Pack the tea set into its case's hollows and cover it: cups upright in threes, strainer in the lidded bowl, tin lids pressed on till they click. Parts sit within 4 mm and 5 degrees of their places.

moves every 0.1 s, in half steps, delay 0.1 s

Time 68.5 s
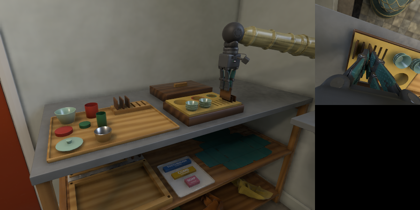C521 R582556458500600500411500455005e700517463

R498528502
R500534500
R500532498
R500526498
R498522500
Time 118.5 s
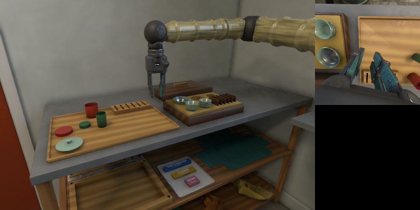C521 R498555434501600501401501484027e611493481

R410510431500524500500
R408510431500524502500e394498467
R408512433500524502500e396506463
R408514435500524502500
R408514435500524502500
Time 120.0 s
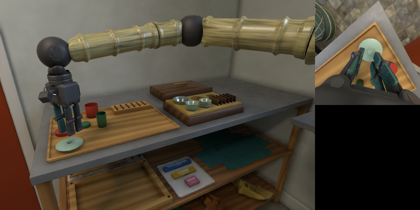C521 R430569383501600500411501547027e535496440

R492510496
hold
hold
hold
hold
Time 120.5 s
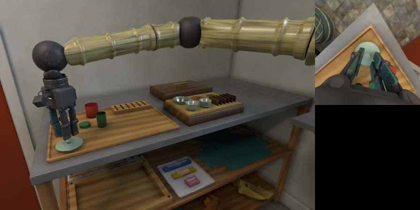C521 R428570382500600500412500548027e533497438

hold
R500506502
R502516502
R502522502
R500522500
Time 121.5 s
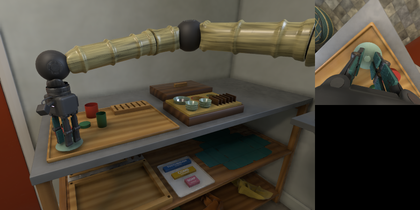C521 R428577383500600500412500548027e533500438

hold
R500500498500500500481
hold
hold
R500498500
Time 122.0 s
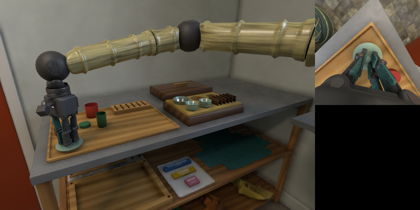C521 R428577382500600500412500548013e533500438

R500496500
R502482500
R506466504
R526450518
R548442534500502500500
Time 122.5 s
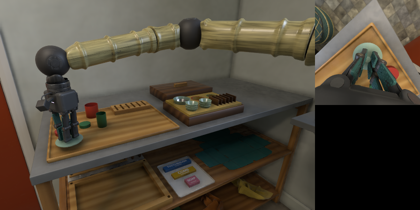C521 R429573383500600500412500548013e533498439

R570446550500504500500e564472560
R584458559500504498500e578482569
R590470563500504498500e584486569
R592476565500504498500e590486567
R592480565500504498500e592490563
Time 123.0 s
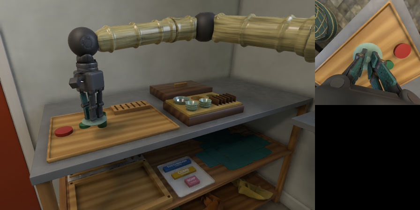C521 R449561398499600500414499551013e551492455

R592482565500504498500
R594484567500506498500
R594488567
R594490567500504498500
R594492567500504498500e602510541
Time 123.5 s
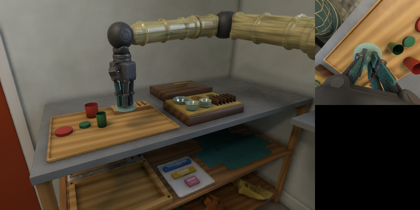C521 R474557415499600500416499554013e577489470

R594494565500504498500
R594496567500506498500
R594496567500506498500
R594496565500504498500
R594498565500504498500
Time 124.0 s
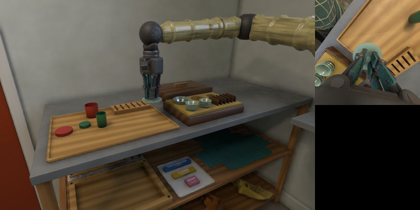C521 R499556433500600500419500558013e606491480

R594502567500504498500e614522513
R594504565500504500500
R590506563500506500500
R578508555
R564512544502502498500
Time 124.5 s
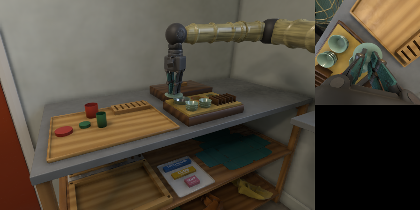C521 R523557451499600500421500562013e636496483

R542514528502502498500
R522512514
R508506506
hold
hold
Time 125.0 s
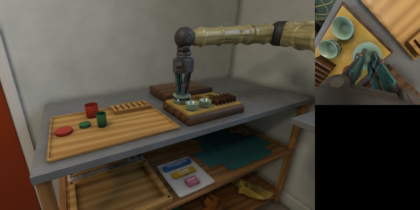C521 R531560457500600500422500562013e648499482

hold
hold
R500506500
R500514500
R500518500
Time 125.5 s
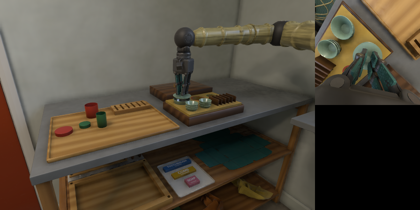C521 R531561457500600500422500562013e648499482

R500516498
R500510498
R500506498
hold
R500500500500500500513
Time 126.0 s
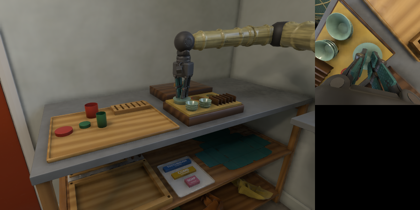C521 R531564457500600500422500562013e648499483

hold
hold
hold
R498496498
R500482498
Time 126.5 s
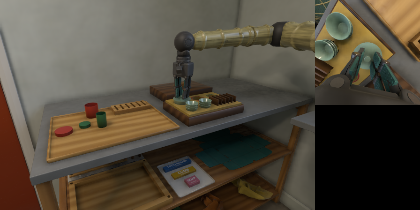C521 R531564457500600500422500562026e648499482

R498466498
R494452496
R484448492
R456456478500502500500e448484504
R424468465500504500540e414482505
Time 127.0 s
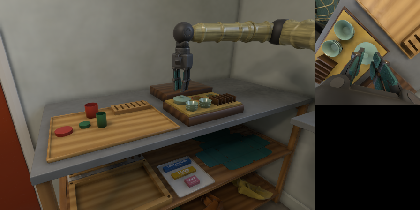C521 R528554456500600500422500562026e646497483

R402482457500504498540
R396492453500504500540
R396498451500504500500
R396502453500504500500
R394506453500504502500e390490483
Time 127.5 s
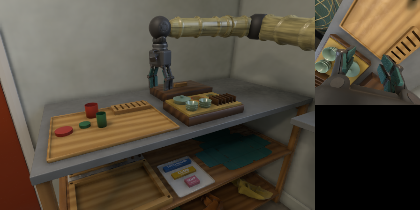C521 R503551444501600500424501565071e619491482

R396508453500504502500e392500479
R396510453500506502500
R396512453
R396514453502504502500
R396516453502504502500
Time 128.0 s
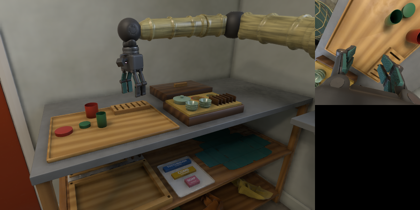C521 R474553432501600500427501568071e589489475

R396518453500504502500
R398520453500504502500
R398520455500506502500e404516447
R398522455e408518443
R398526455502504502500e410518437
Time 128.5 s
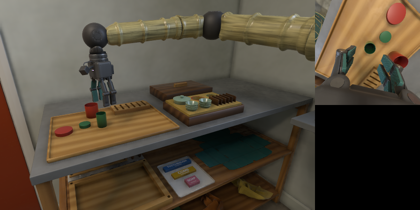C521 R447558419501600499430501572071e561490462

R398528457502504502500
R400534457502504502500
R404538459500504502500
R418540465500504502500
R436540474
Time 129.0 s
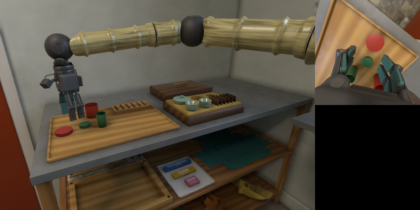C521 R421567407502600499433502574071e537496442

R462532486502502504500
R484524494
R496514502
hold
hold
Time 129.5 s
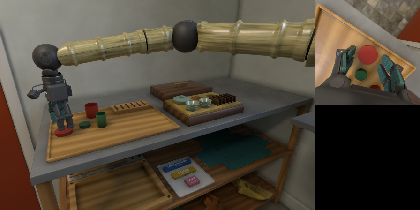C521 R413573404500600500434500575071e529501433

hold
hold
R500500500
hold
hold
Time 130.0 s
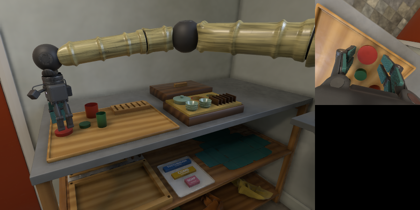C521 R413574404500600500434500575071e529501433

R500508500
R500516500
R500522500
R500522500
R500520498
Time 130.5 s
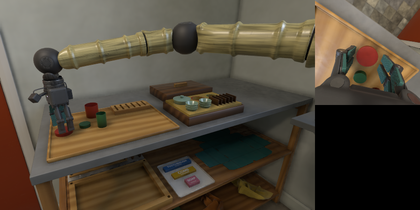C521 R413577405500600500434500575071e529502433

R500516498
R500510500
R500506500
hold
R500500500500500500479
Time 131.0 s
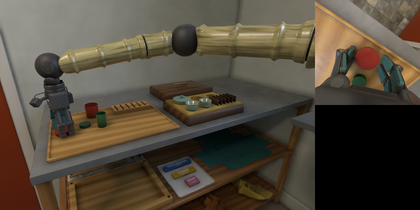C521 R413580404500600500434500575071e528504433

hold
hold
hold
R502496498
R502482500
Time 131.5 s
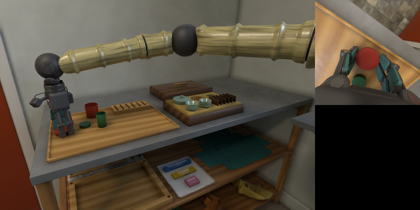C521 R413580405500600500434500575059e528504433

R502464506
R512444526
R522432552
R531430578
R537442590
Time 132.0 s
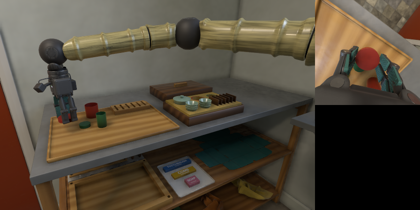C521 R416568412500600500434500575059e532498437

R537452596e544486546
R537460594
R535472586
R530482572
R520496548
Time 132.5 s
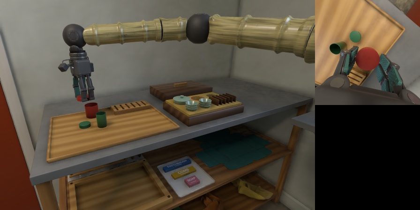C521 R426557437500600500434500575059e544493449

R510504526
R504506510
hold
hold
hold
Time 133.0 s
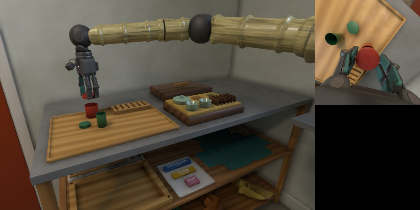C521 R428558442500600500434500575059e547493452

hold
hold
hold
R500508498
R500518500
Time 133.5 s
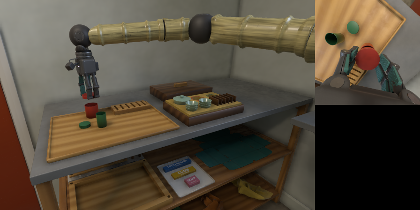C521 R428558442500600500434500575059e547493452

R500528500
R500532500
R500532498
R500528498
R500520500
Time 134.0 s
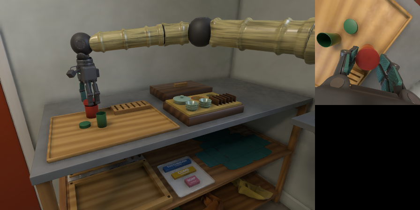C521 R428565442500600500434500575059e547497452

R500514500
R500510498
R500506498
R500504498
R500506500
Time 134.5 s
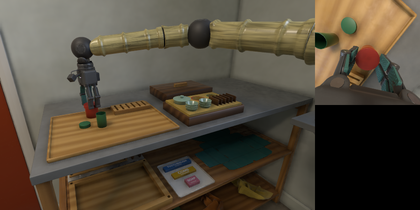C521 R428569442500600500434500575059e547498452

R500512500
R500516500
R500522500
R502524500
R500524500
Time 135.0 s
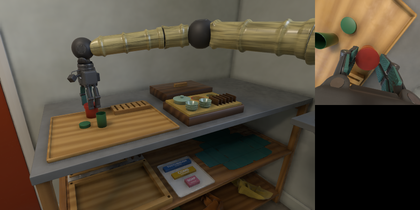C521 R428569442500600500434500575060e547499452

hold
hold
hold
R502516500
hold
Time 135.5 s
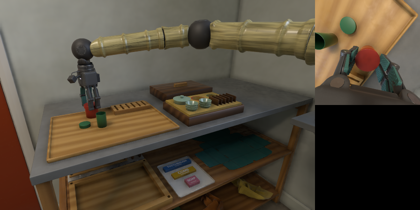C521 R428570442500600500434500575059e547499452

hold
R502508500
R502498500
R502484500
R506470500
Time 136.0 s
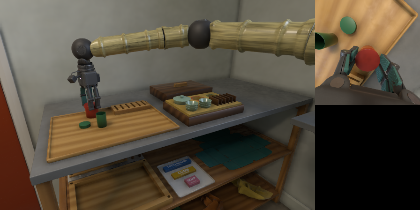C521 R428570442500600500434500575059e547499452

R526454504
R552448510
R578452517
R594460521
R602466521e594488557
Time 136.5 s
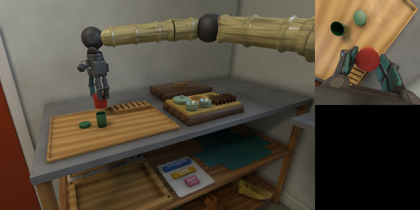C521 R441558445499600501434499575059e557493459

R604470521
R606474521
R606478521
R606480523
R606482523
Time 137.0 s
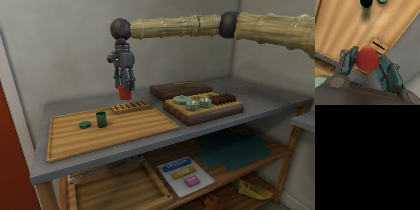C521 R468551451499600500434499575059e583489473

R608484521
R608484521e602508525
R608486521e604514521
R606488523
R608492523500500498500
